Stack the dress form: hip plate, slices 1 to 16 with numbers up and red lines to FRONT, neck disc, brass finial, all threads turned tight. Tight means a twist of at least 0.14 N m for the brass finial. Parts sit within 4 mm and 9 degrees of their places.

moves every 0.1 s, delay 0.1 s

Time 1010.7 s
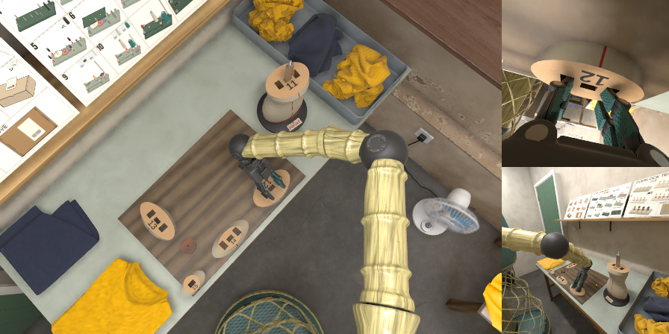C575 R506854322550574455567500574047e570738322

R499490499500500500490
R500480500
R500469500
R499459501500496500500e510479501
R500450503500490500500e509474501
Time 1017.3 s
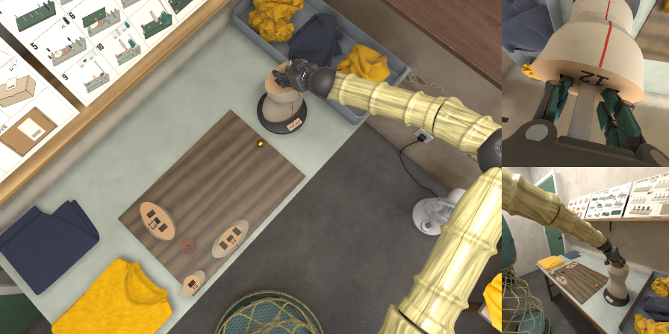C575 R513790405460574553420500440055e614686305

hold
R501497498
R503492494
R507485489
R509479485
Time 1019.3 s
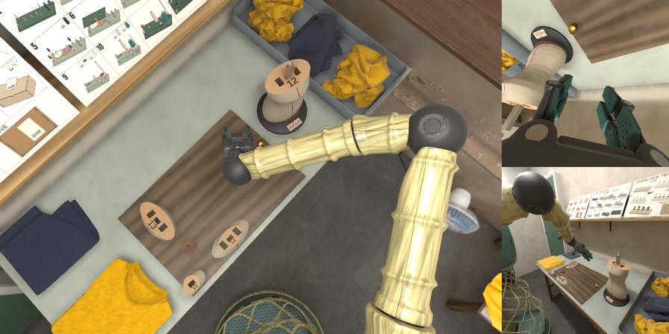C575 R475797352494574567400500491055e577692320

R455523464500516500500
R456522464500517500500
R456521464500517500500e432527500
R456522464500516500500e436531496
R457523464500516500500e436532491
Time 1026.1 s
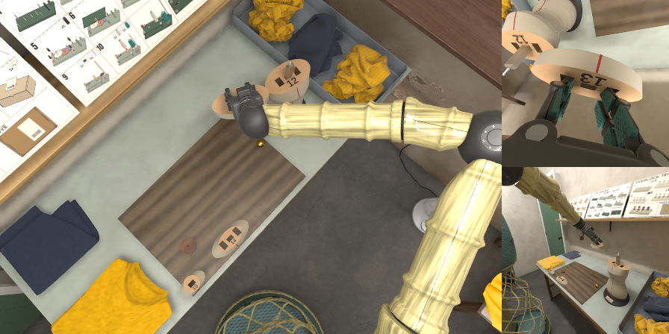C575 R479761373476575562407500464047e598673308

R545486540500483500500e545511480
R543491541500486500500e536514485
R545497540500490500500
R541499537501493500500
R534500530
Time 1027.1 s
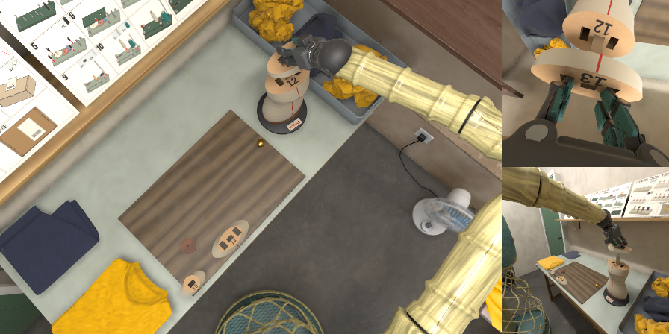C575 R513757405460575553420500440047e624682298

R499499499
R499499499
hold
hold
R499499498
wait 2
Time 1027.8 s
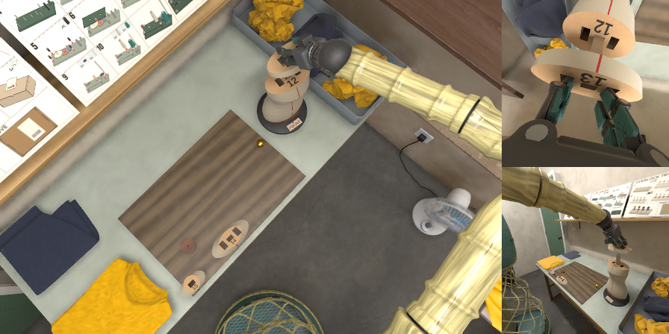C575 R513758405460575553420500440047e624682298

R499499499
hold
R499500499
R499506500
R499512500
R499515500
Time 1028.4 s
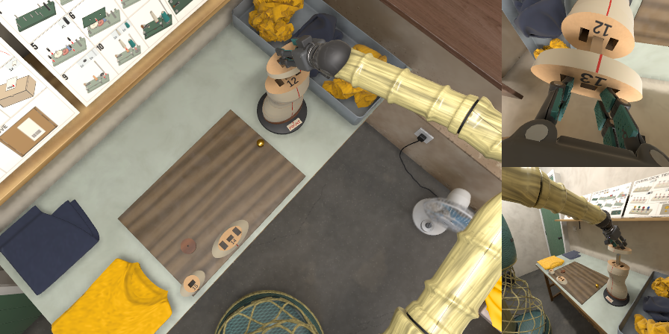C575 R513759405460575553420500440047e623682298

R499516500
R499514499
R499511499
R499511499
R499516499
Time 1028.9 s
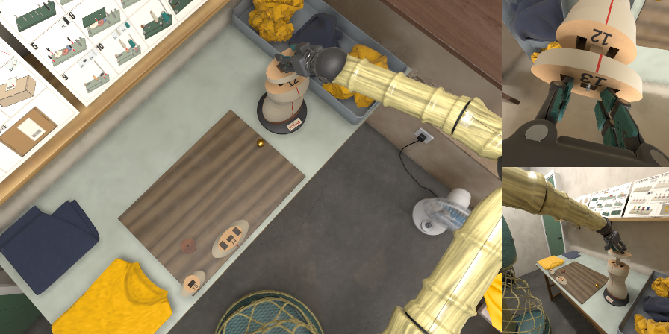C575 R513767405460575553420500440047e622684299

R499527500e498513505
R499531500e497514506
R499529499
R499523499501499500500
R499517499
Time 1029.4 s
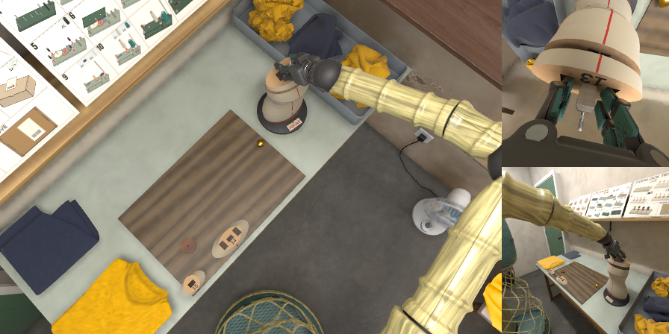C575 R513781405460575553420500440047e620689302

R499510499
hold
hold
R499502500
hold
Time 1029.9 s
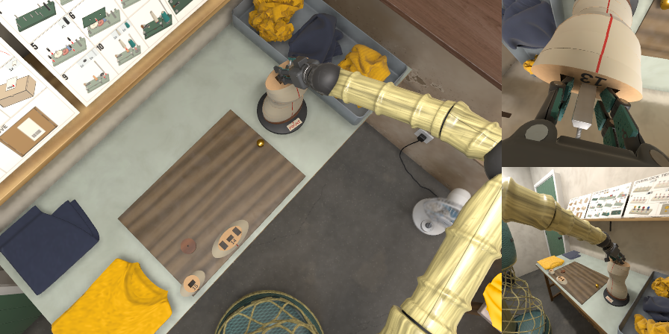C575 R513785405459574553421499439047e620691303

R499502499500500499510
R499502500500500499508
hold
hold
R500499499
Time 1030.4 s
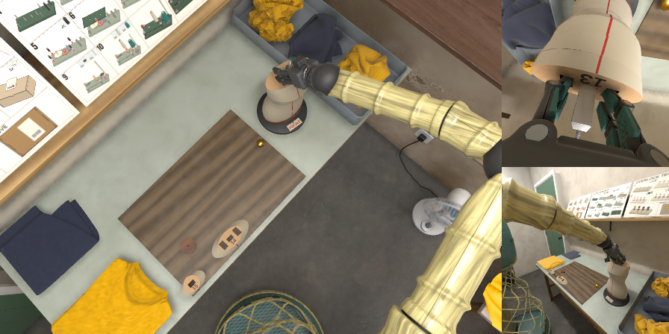C575 R513785405459574553421500439055e619691303

R502495496
R505489492
R510481486500501500500
R513476481
R513471472
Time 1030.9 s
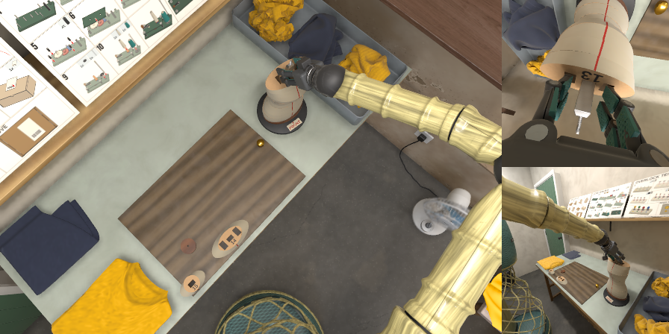C575 R516780400460574553420500440055e624690300

R511472463500499500500
R499489454e527508479
R486510449500498500500e516512489
R477524449e506512498
R475528451500498499500e500511503
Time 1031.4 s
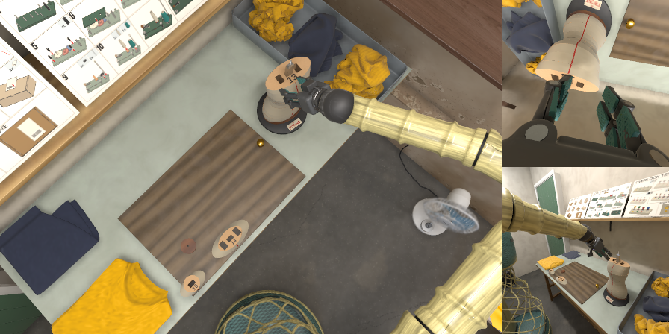C575 R516775378459574553421500438055e638692289

R475529451500497500500e498512505
R475528450499497500500e494511508
R475528450499497500500e491511510
R474529451500497500500e487511513
R473530451500497500500e483514516
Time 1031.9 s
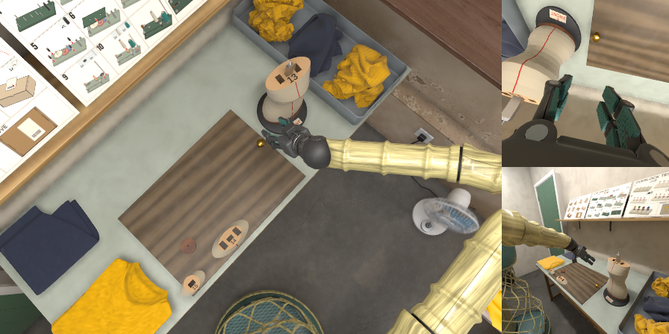C575 R504791350457575551424500435055e636698293

R473529451500497500500e481515518
R474529451500497501500e480518518
R475528451500497501500e476518519
R475529451500497500500e472521521
R474528451500497500500e468523522
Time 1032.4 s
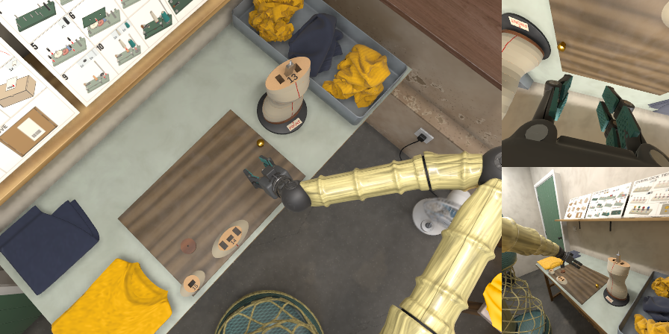C575 R490807323454574549428500431055e624707303

R474529451500497500500
R474529451500497500500
R474528451e456532521
R475529451499498500500e455538517
R476530451500497501500e454540514
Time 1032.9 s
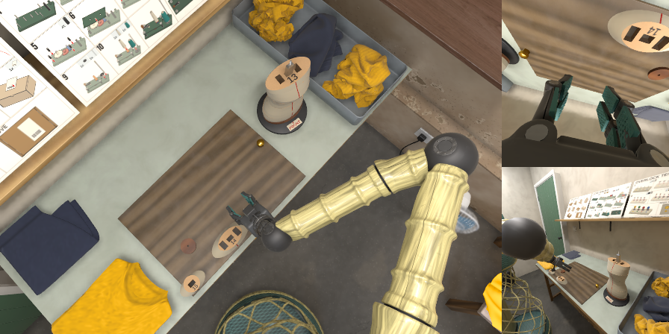C575 R476822296453575547430501428055e603721315

R477531454500497501500e453540511
R482533464e461539506
R488534476e472535501
R494529487e484525499
R498520495e493514499
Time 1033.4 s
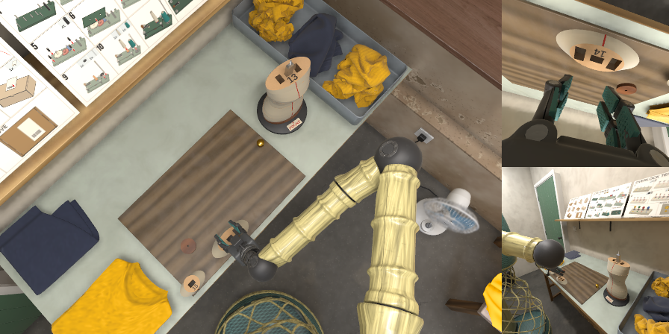C575 R467840277451574545432500426055e580742320

R500511499e499507499
Re502503499
hold
hold
hold
hold
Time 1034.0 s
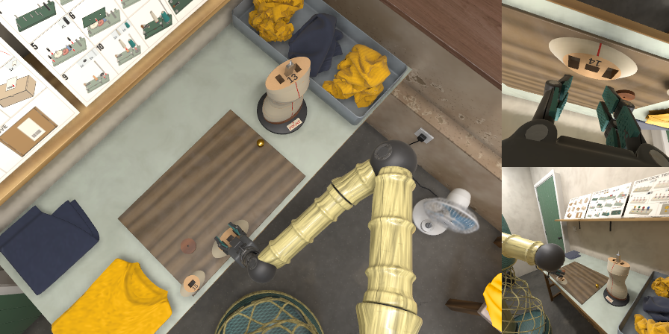C575 R467844276451574545433500426055e579747319

R500500501
R501500501
hold
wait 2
R499507500
R498514499
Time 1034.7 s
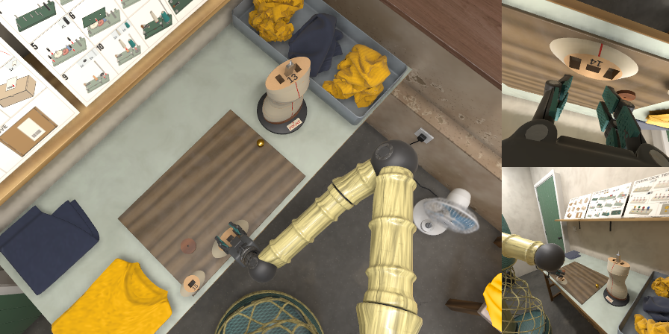C575 R467844277451574545433500426055e579747319

R498517499
R499517500
R500514499500499500500e498508498
R500511499e499507498
R500506500e500505498
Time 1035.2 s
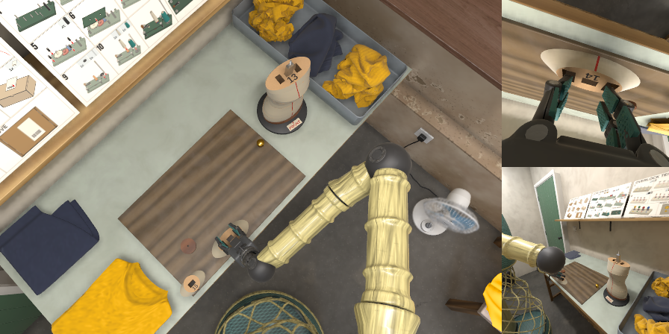C575 R467852277450574545433500426055e577751318

Re501502499
hold
hold
R500500499500500500460
R500500499500500500460
R500500500500500500460
